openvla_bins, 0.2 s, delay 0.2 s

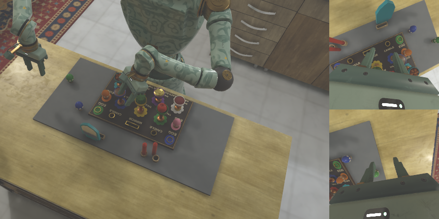R -531 -164 1130, -15 60 78, -92 -38 11, 50. L -159 -47 1086, -49 64 60, -52 -76 39, 50. Base. Camera 1096, 9 -51 -86

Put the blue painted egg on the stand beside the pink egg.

128 128 128 128 128 128 117 91 125 134 127 123 125 117 128 128 128
